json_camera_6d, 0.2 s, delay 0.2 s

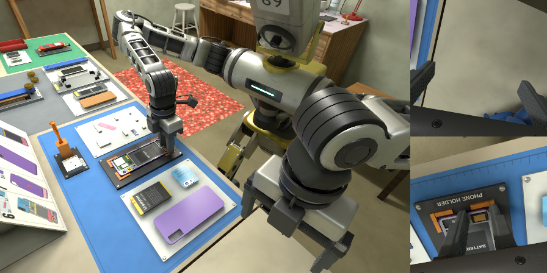R -115 26 716, -4 75 67, 64 53 -56, 28. L 113 149 361, -4 75 66, 73 47 -49, 110. Base. Camera 523, 4 -75 -66
{"right": {"position": [-0.115, 0.026, 0.716], "rotation": [0.767, -0.405, 0.497, 0.640, 0.528, -0.557], "gripper": 0.028}, "left": {"position": [0.113, 0.149, 0.361], "rotation": [0.682, -0.466, 0.564, 0.731, 0.475, -0.491], "gripper": 0.110}, "base": [0.000, 0.000, 0.000]}

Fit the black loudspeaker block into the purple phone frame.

{"right": {"position": [-0.121, 0.028, 0.710], "rotation": [0.767, -0.405, 0.498, 0.641, 0.529, -0.557], "gripper": 0.000}, "left": {"position": [0.113, 0.149, 0.361], "rotation": [0.682, -0.466, 0.564, 0.731, 0.474, -0.491], "gripper": 0.110}, "base": [0.000, 0.000, 0.000]}
